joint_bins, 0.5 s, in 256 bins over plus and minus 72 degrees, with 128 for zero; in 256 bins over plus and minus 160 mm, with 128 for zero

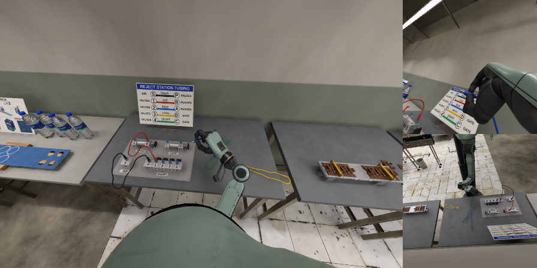R joints 47 -1 121 91 -71 -47, 532 -106 279, 73 54 -43, 49 3 87, 0, tips 23 43 128, 25 67 130, 8 54 76, -14 52 67. Torso joints 670. Base. Head -15 48. Camera 106 -20 799, 65 -17 -74, -26 -97 0

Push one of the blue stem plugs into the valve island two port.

129 120 137 154 99 87 1 128 128 128 128 128 128 128 128 128 128 128 128 128 128 128 128 128 128
